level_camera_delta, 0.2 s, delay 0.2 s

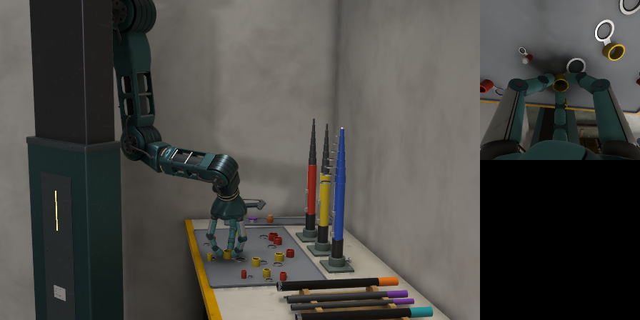R -24 521 1580, 0 100 0, -23 0 -97, 25, tips 0 -20 153, 18 11 153, -19 11 153. Base. Camera 548, 0 17 99, 100 -1 0

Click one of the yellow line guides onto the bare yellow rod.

R513445501485474489483t500508497i488493495m512494495 B500500500
